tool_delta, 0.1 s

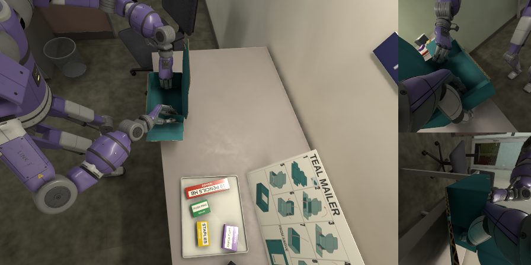R -48 772 419, 85 52 10, -14 5 99, 0, tips 14 41 124, 19 54 125, 5 52 125, -13 51 121. L -104 781 639, -2 98 18, -6 -18 98, 40, tips 15 -20 124, 21 -74 125, 4 -74 125, -12 -75 122. Base. Camera 810, 8 91 41, 100 -9 0

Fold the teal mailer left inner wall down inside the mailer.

R506498506501500500500t504529486i501482492m501486492r499500500 L499500501500500500499t500498500i500499500m500500500r500503500
